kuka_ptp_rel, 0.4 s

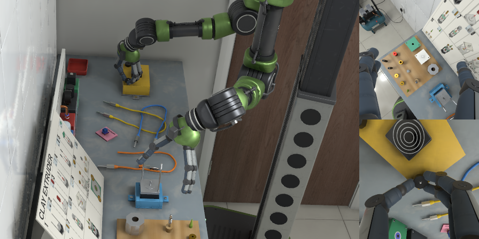R joints -18 7 76 -27 -55 -132, 537 -114 63, -4 1 -100, -94 33 4, 12, tips 0 -15 143, 12 15 146, -12 13 145. L joints 80 -12 127 47 -92 74, 249 584 284, 23 51 -83, 91 -42 0, 126, tips 0 75 145, 12 -74 147, -12 -74 147. Torso joints 845. Base. Camera 92 1661 1281, 10 -79 -60, -97 -21 12

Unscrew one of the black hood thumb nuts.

R: PTP_REL {A1 -0.09, A2 0.21, A3 0.10, A4 -0.92, A5 -1.29, A6 2.65}
R: GRIP(2.6)
R: SET_thumb({thumb_x 0.0, thumb_y -38.4, thumb_z 25.9})
R: SET_index({index_x 0.0, index_y 34.8, index_z 19.3})
R: SET_middle({middle_x 0.0, middle_y 31.7, middle_z 17.3})
L: PTP_REL {A1 -0.05, A2 0.00, A3 0.00, A4 -0.03, A5 0.03, A6 0.02}
